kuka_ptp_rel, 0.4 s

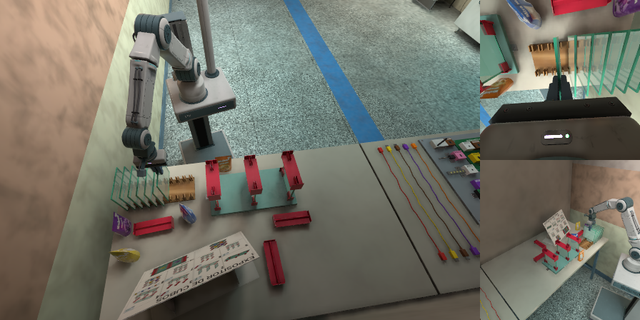R joints 23 32 -6 94 4 54 -18, 540 -248 1048, 1 0 -100, -21 -98 0, 4. Torso joints 593. Base. Camera 1059 -78 1825, -50 17 -85, 35 94 -1

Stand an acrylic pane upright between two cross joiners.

PTP_REL {A1 -14.07, A2 -11.42, A3 -2.85, A4 6.78, A5 -12.87, A6 -1.72, A7 13.85}
GRIP(0.0)
